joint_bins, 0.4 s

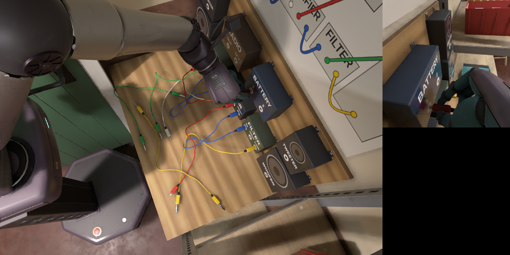R joints 1 46 19 90 97 -60 -4, 674 -22 286, 63 -7 -78, -11 -99 0, 0, tips 15 35 123, 22 57 126, 7 45 63, -10 43 55, -22 42 50. Torso joints 840. Base. Camera 404 -233 892, 15 27 -95, 92 -38 4

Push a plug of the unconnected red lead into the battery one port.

127 130 128 123 129 127 125 0 131 140 120 131 116 119 128 128 128 128 128 129 128 128 128 128 128 128 128
